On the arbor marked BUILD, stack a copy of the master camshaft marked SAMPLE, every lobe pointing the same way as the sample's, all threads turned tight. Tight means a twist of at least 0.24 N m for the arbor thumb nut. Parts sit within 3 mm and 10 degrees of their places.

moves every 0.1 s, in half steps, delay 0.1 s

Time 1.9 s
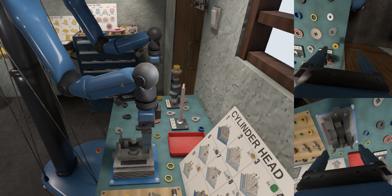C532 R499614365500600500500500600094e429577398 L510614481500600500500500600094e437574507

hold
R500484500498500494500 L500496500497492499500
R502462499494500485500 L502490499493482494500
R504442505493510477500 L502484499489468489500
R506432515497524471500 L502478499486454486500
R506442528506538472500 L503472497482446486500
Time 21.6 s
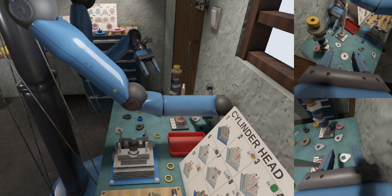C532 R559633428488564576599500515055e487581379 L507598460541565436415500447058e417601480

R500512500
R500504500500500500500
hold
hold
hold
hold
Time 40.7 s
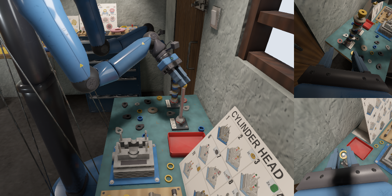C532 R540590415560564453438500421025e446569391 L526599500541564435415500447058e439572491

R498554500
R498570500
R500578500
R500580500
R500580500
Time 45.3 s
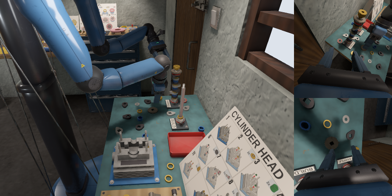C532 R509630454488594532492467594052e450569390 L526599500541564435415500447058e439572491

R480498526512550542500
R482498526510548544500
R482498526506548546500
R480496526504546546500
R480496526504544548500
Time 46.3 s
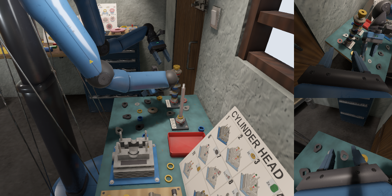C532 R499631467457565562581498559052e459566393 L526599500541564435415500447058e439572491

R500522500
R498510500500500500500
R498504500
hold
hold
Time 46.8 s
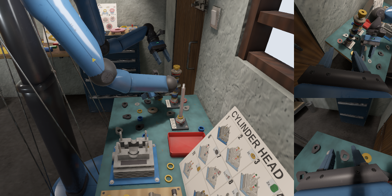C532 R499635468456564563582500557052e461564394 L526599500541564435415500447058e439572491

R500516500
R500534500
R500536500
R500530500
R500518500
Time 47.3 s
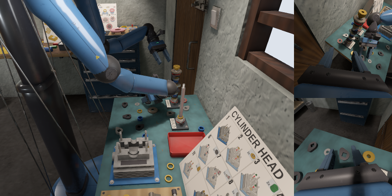C532 R499641468456564563582500557052e465563396 L526599500541564435415500447058e439572491

hold
hold
hold
R500500500500500500460
R500500500500500500460
R500500500500500500460
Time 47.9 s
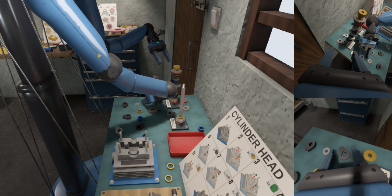C532 R499643468456564563582500557052e467561397 L526599500541564435415500447058e439572491

hold
R500500500500500500460
R500498500500500500490
R500496500500500500490
R500478500500500500490
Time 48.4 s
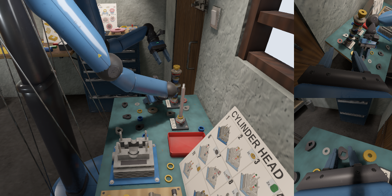C532 R499643468456564563582500557032e467561397 L526599500541564435415500447058e439572491

R500458498498502500500
R502444488494510500500
R504434478490518498500
R508430468484526498500
R512428456480538498500
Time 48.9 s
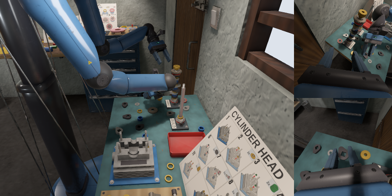C532 R500631465462568563586502551032e456567391 L526599500541564435415500447058e439572491

R516424446478548496500
R518418442478554496500
R520416440482558496500
R522416438488560494500
R530420438492562492500
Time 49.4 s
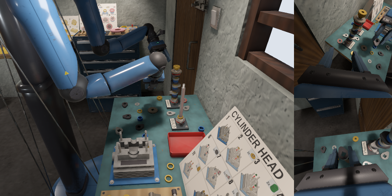C532 R504610451492580559600504507032e438572380 L526599500541564435415500447058e439572491

R546432438496562490500
R564444438500560490500
R576454438506560490500
R582458440510560488500
R584458438514560486500
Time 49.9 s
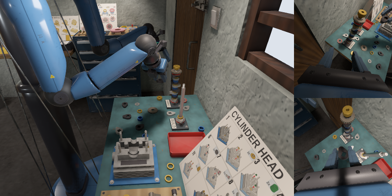C532 R518592434531580551588497452032e430572376 L526599500541564435415500447058e439572491

R580456440518556484500
R572462444520550484500
R558476454520540486500
R536500472512524490500
R516518488504510494500
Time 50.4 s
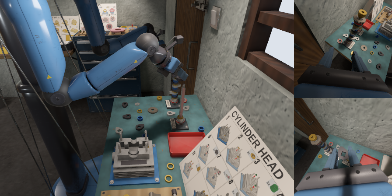C532 R537582419562567541555499417032e429572376 L526599500541564435415500447058e439572491

R506516496502504498500
R502506498
R500502500
R500502500
hold
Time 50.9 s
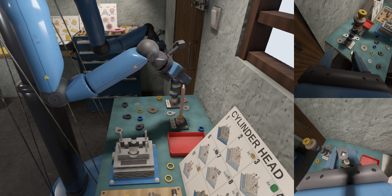C532 R540585417566564539551500414032e427572375 L526599500541564435415500447058e439572491

hold
hold
R502510504
R504520506
R502524504
R500526500
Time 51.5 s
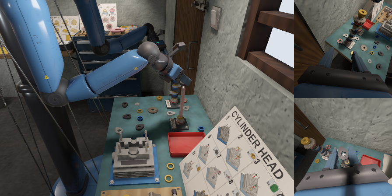C532 R540587418566565539551500414032e427572375 L526599500541564435415500447058e439572491

R500530500
R500534500
R500550498
R500566498
R500574500500500498500
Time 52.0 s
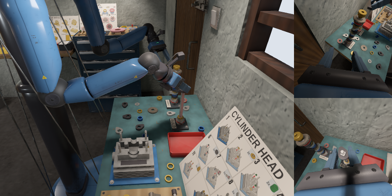C532 R540597418566565539551500414032e425572375 L526599500541564435415500447058e439572491

R500576500
R500578498
R500576498
R500572498
R500562500
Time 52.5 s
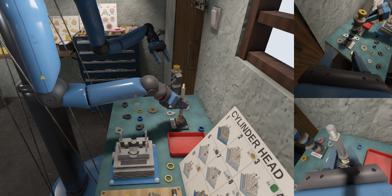C532 R540619418566564539551500414032e425572374 L526599500541564435415500447058e439572491

R500544498
R500528498
R500514498
hold
hold
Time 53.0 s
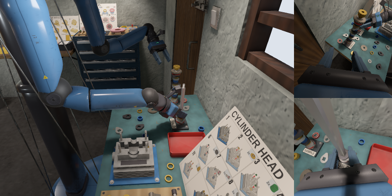C532 R540630418566564539551500414032e427572375 L526599500541564435415500447058e439572491

R500500498500500500518 L500500498500500500487
hold
hold
L500498500
hold
hold
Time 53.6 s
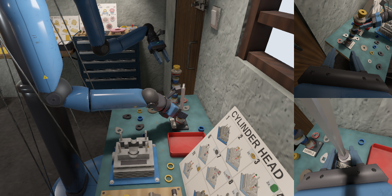C532 R540630418566564539551500414048e427572375 L526599500541564435415500447045e439572490

R496496500 L498502496
R482486492 L488508480502504500500
R468478478498498502500 L478518456502510500500
R456476452494488504500 L466528430502514502500
R452480430490476508500 L454536408502518502500
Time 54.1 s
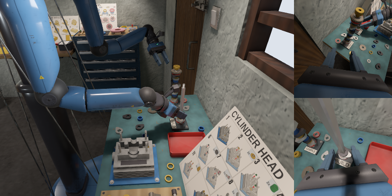C532 R537627416565565539552500414050e422572374 L524601495538565434414500450045e436572488

R462494410486462510500 L450538398502520500500
R472508400484450512500 L450540398502522500500
R478512394488442510500 L450542398502522502500
R480514390492438510500 L450544394500522500500
R478512386494438508500 L448544394498522500500
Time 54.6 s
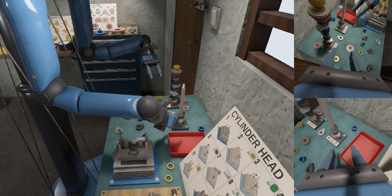C532 R527626391542574552580496440050e424572377 L511612468524567430406500467045e422572481

R476510386498438506500 L446542392498522500500
R476516396504442504500 L446542392498522500500
R480522412506452502500 L446542394496522500500
R488526444504470502500 L450544404496520500500
R496528478500486502500 L458548418496516500500
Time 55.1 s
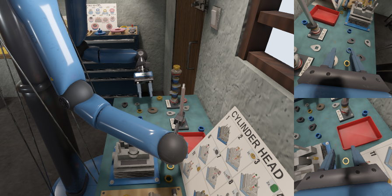C532 R521631363508574566599499489050e449569364 L496624438509566426401500488045e412571484

R500522496 L474544448496510500500
R500512500 L490536478
L498522494
L500510498
R500500498
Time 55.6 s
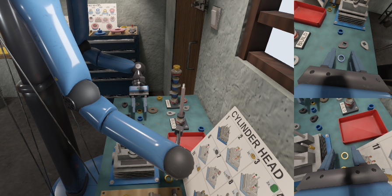C532 R520635360503574567600500495050e453568361 L490634426503565424400499496045e414571487

L500502500
hold
hold
L500516500500502498500
L500532500
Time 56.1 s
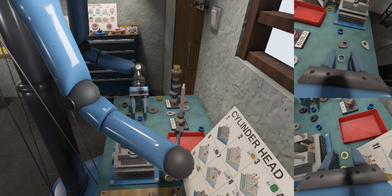C532 R520635360503574567600500495050e453568361 L490635426503565424400500496045e414571487

L500536500500500500500
L500532500
L500518500
hold
hold
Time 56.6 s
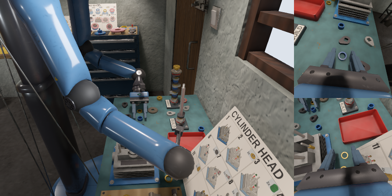C532 R520635360503574567600500495050e453568361 L490643426503564424400500496045e417572486

L500500500500500500460
L500500500500500500460
L500498500500500500460
hold
hold
L500500500500500500465
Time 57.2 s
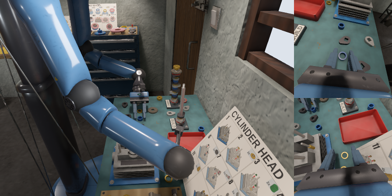C532 R520635360503574567600500495050e453568361 L490643426503564424400500496028e417572486

hold
hold
L500496500
L500478500
L502456500
L516430496500496500500
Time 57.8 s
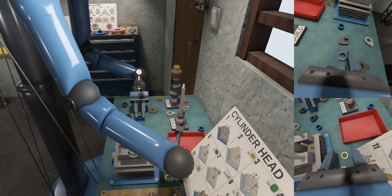C532 R520635360503574567600500495050e453568361 L490641426503565424400500496025e417571486

L532412492502490500500
L548404490502484500500
L560404488502482500500
L566402486502480500500
L568402486502480500500
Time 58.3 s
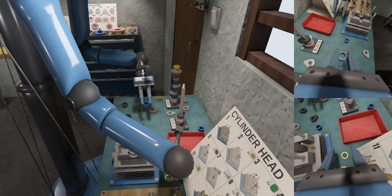C532 R520635360503574567600500495050e453568361 L500618424511566426401500486025e416571486

L572406484500478500500
L578412484500476500500
L586418482498474500500
L592426482498472498500
L588438484498472498500
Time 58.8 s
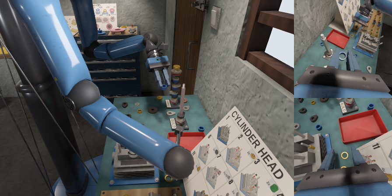C532 R520635360503574567600500495050e453568361 L521593419527566430407500464025e431572483

L578452486496476498500
L554480490496484498500
L528506494498490498500
L508512498
L500506500
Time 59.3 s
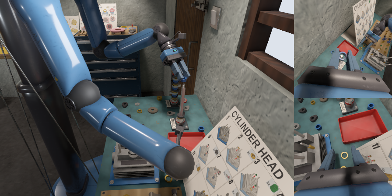C532 R520636360503574567600500495050e453568361 L539584416540564435415500448025e443571479

L500502502
hold
L502502500
hold
hold
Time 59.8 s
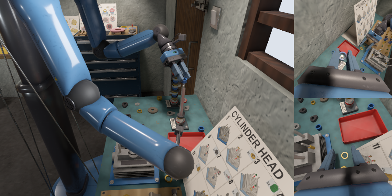C532 R520635360503574567600500495050e453568361 L539585416540564435415500447025e443571479

hold
hold
hold
L500510496
L500522492
L500528494
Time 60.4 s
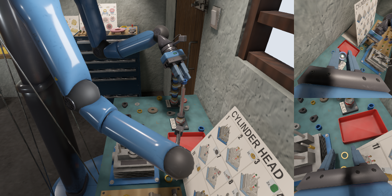C532 R520635360503574567600500495050e453568361 L539587416540564435415500447025e443571479

L500530498
L498536500
L498546500
L500562500
L500578500
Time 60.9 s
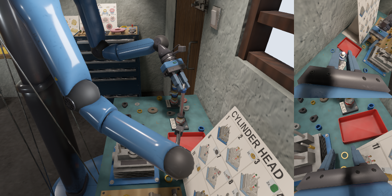C532 R520635360503574567600500495050e453568361 L539598415540564435415500447025e441571479

L500586502
L498586502
L498582502
L500572502
L500554500
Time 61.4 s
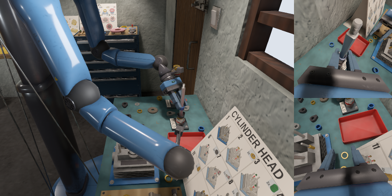C532 R520635360503574567600500495050e453568361 L539621415540564435415500447025e440572479

L500534500
L500516500
hold
hold
hold
L498500500500500500539
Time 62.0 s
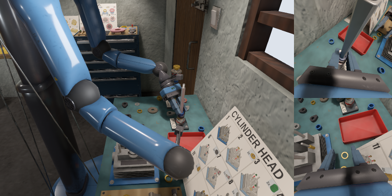C532 R520635360503574567600500495050e453568361 L539627415541564435415500447025e442571479

hold
hold
hold
L500500500
hold
hold
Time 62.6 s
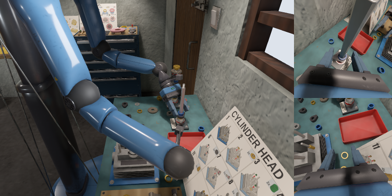C532 R520635360503574567600500495050e453568361 L539627415541564435415500447063e442571479

hold
L494492510
L484482524
L464476532506506500500
L440476530514518500500
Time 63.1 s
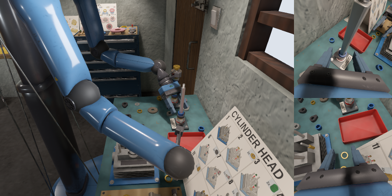C532 R520636360503574567600500495050e453568361 L537625418540565435415500448064e439572480

L420488514522532498500
L408504492528544498500
L402514476530554500500
L400516472528558502500
L400514474524560502500
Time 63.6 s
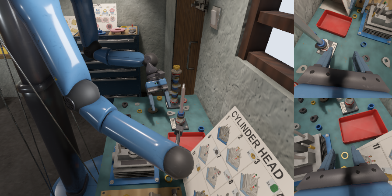C532 R520635360503574567600500495050e453568361 L513624418518579441402510484064e430572483

L398512474520562504500
L398512474514564506500
L398512476508564508500
L398510476504564510500
L400508474500564510500
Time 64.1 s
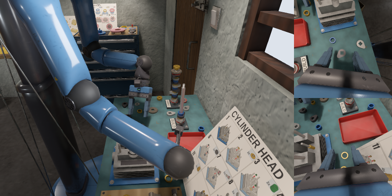C532 R520635360503574567600500495050e453568361 L486628412483586453409505542064e429572483

L406512476498560512500
L414520478494554512500
L436524484494540510500
L468528492496520506500
L490526498
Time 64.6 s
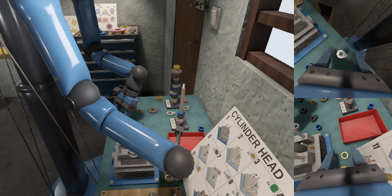C532 R520635360503574567600500495050e453568361 L465633406456583465437500578064e432572481

L496516500
L498506500
hold
L500500500
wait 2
L498516498
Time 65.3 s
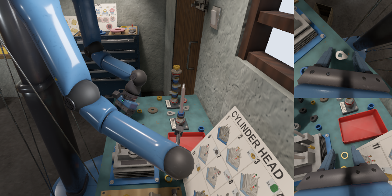C532 R520635360503574567600500495050e453568361 L464636406455582465438500578064e432572480

L498532498500502502500
L498536500
L500532500
L498520500
hold
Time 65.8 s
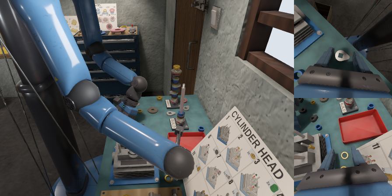C532 R520635360503574567600500495050e453568361 L464644406454582465439499579064e434572479

hold
L500498502500500498460
L500500500500500500460
L500500500500500500460
hold
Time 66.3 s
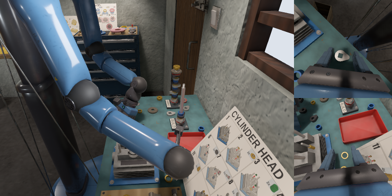C532 R520635360503574567600500495050e453568361 L463644406454582465439500579064e434572479

hold
L500500500500500500460
L500500500500500500490
L500500500500500500490
L500496500500500500490
L500474500
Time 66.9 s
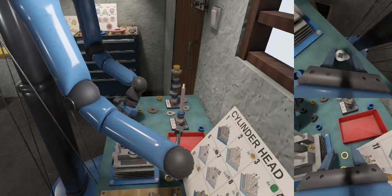C532 R520635360503574567600500495050e453568361 L464644406455582465439500579045e434572479

L504448500500496500500
L520424504502488498500
L538406506504476496500
L554396508506466496500
L566396510508460496500
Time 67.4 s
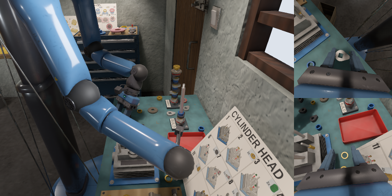C532 R520635360503574567600500495050e453568361 L468628407460583462431500572045e431572481

L574396510506458496500
L578398510504456498500
L588410512502456498500
L600424512500458498500
L612440510498460498500
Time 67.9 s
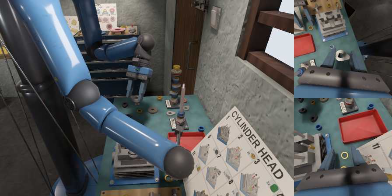C532 R520635360503574567600500495050e453568361 L489600410480586454408500540045e436572479

L622452510496462498500
L624458512494462500500
L622458512494462500500
L614462512494466500500
L600472510494470500500
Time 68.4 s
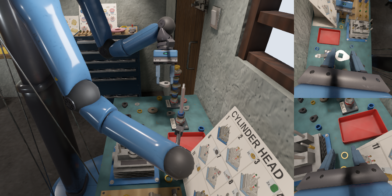C532 R520635360503574567600500495050e453568361 L521587413498584446400500504045e454568473

L568494506496478500500
L534514502498488498500
L512516500498496498500
L502508500
hold
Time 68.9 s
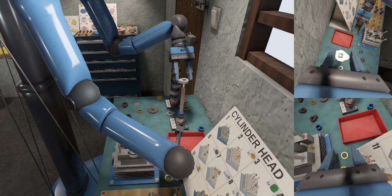C532 R520636360503574567600500495050e453568361 L537585415507582443401500487045e462565472

hold
L500500500
hold
hold
hold
R500516500500500500486 L498512500
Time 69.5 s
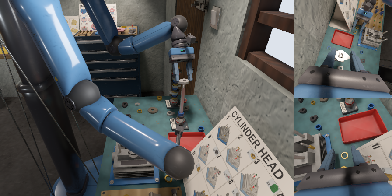C532 R520635360503574567600500495050e453568361 L537586415507582443401500487045e462565472

R502532500 L498522500
R502536500 L498528500500498500500
R500530500 L500528500
R500518500 L500534500
R500506500 L500540500
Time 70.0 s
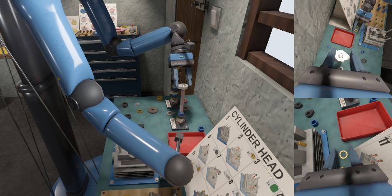C532 R520643360503574567600500495036e456567359 L537593414507582443401500487045e460566473

L500556502
L500570502
L500578500
L500580500
L500574500
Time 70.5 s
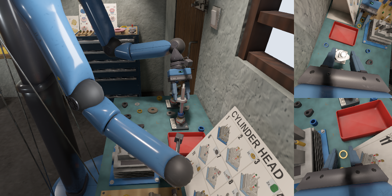C532 R521643360503574567600500495036e456566359 L537611414507582443401500487045e457567474

L500564502
L500548502
L500530500
L500514500
hold
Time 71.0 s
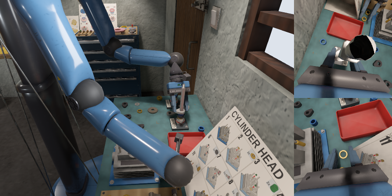C532 R521643360503574567600500495036e456566359 L537625414508582443401500487045e457567474

hold
R500500500
R500500500500500500464 L498502502500500500517
hold
hold
hold
